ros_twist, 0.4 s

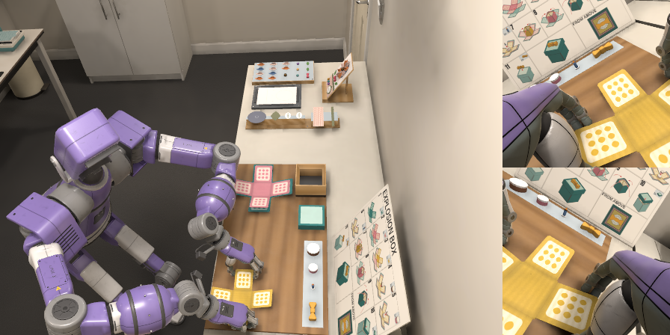R 622 -74 25, -4 9 -100, 91 41 0, 56, tips 15 12 124, 23 84 126, 7 81 125, -10 40 66. L 556 72 26, 4 -9 -99, -91 -41 0, 55, tips 15 -12 124, 24 -82 125, 6 -82 125, -10 -40 66. Base. Camera 1066 -521 1269, -41 57 -71, 86 50 -10

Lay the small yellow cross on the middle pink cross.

right_twist: {linear: {x: 0.000, y: 0.000, z: 0.009}, angular: {x: 0.00, y: 0.00, z: 0.00}}
right_gripper: {position: 0.049}
right_thumb: {thumb_x: 0.000, thumb_y: 0.009, thumb_z: 0.000}
right_index: {index_x: 0.000, index_y: -0.003, index_z: 0.000}
right_middle: {middle_x: 0.000, middle_y: -0.006, middle_z: 0.000}
right_ring: {ring_x: 0.000, ring_y: 0.002, ring_z: -0.006}
left_twist: {linear: {x: 0.000, y: 0.000, z: 0.009}, angular: {x: 0.00, y: 0.00, z: 0.00}}
left_gripper: {position: 0.039}
left_thumb: {thumb_x: 0.000, thumb_y: -0.006, thumb_z: 0.000}
left_index: {index_x: 0.000, index_y: 0.007, index_z: 0.000}
left_middle: {middle_x: 0.000, middle_y: 0.004, middle_z: 0.000}
left_ring: {ring_x: 0.000, ring_y: -0.001, ring_z: -0.009}
cmd_vel: {linear: {x: 0.000, y: 0.000}, angular: {z: 0.000}}
